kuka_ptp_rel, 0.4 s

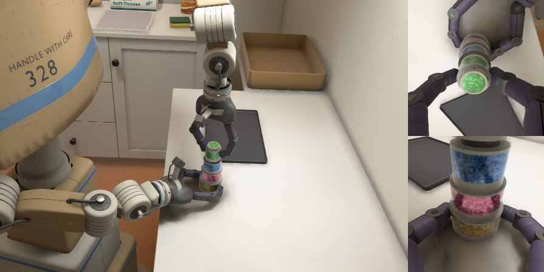R joints 2 -8 -23 78 -28 -14 79, 400 98 838, 54 78 -30, 82 -57 0, 50, tips 0 -34 145, 0 33 146. L joints 100 6 -108 85 -73 11 160, 402 104 938, 0 0 -100, -98 17 0, 29, tips 0 21 145, 0 -25 146. Torso joints 540. Base. Camera 555 -658 1544, -18 79 -59, 96 26 5

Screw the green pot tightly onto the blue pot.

R: PTP_REL {A1 0.03, A2 0.00, A3 0.02, A4 0.05, A5 -0.03, A6 -0.07, A7 0.05}
R: GRIP(35.8)
L: PTP_REL {A1 3.13, A2 -1.42, A3 -5.79, A4 0.51, A5 5.34, A6 3.53, A7 -28.13}
L: GRIP(14.7)
